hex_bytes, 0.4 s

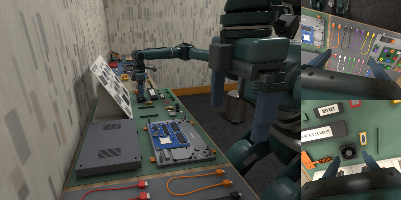R -72 350 997, 0 100 -1, 18 -1 -98, 66. L 132 141 275, 0 100 0, 15 0 -99, 110. Base. Camera 407, -2 37 93, 100 5 0

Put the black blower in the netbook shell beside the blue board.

8027DE84E800800800669800800800800800800000800800800
